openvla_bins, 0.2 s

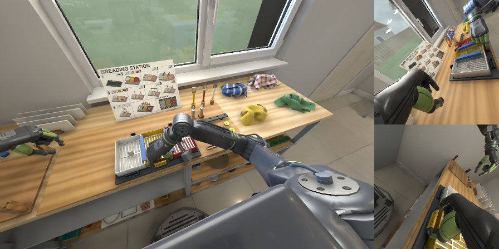R -114 163 533, -3 64 77, -94 25 -24, 28, tips 15 17 124, 15 77 126, 6 45 63, -10 43 55, -22 42 51. L -475 84 450, 15 49 86, -55 77 -34, 9, tips 15 -30 125, 16 -64 125, 6 -43 74, -10 -40 66, -21 -39 60. Base. Camera 1372, 0 -66 -75

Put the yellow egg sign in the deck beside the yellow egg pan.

128 129 129 128 128 128 35 128 128 128 128 128 128 128 128 128 128 128 128 128 128 128 128 128 128 128 128 128 23 128 128 128 128 128 128 128 128 128 128 128 128 128 128 128 128 128 128
